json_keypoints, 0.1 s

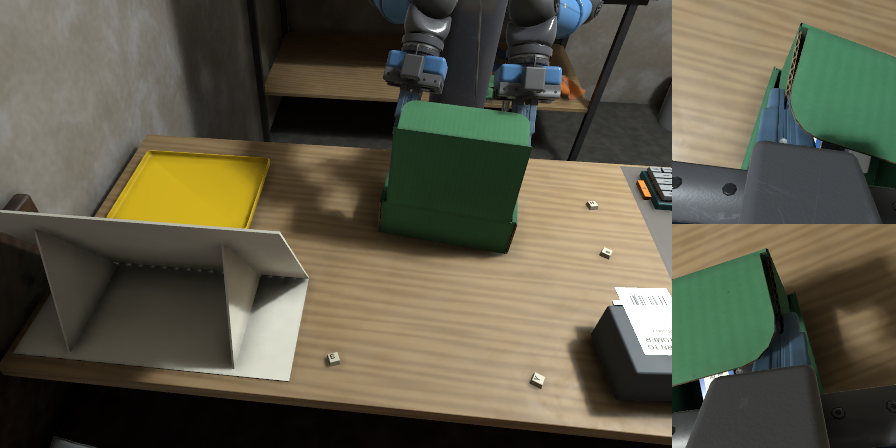R 549 -101 184, 66 -9 -74, -14 -99 -1, 2. L 553 93 185, 66 8 -75, 13 -99 1, 2. Base. Camera 1292 -43 683, -69 -16 -70, -22 97 0
{"right": {"points": [469.9, -90.9, 273.0, 551.0, -90.5, 183.8, 547.8, -112.2, 183.6]}, "left": {"points": [473.4, 84.3, 274.4, 554.1, 82.6, 185.0, 551.4, 104.3, 184.8]}, "base": [0.0, 0.0, 0.000]}

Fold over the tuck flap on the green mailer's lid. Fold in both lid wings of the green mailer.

{"right": {"points": [443.6, -92.9, 249.5, 536.1, -92.0, 172.4, 533.5, -112.2, 171.8]}, "left": {"points": [446.7, 87.0, 250.9, 539.1, 85.0, 173.6, 536.8, 104.9, 173.0]}, "base": [-0.2, 0.0, 0.000]}
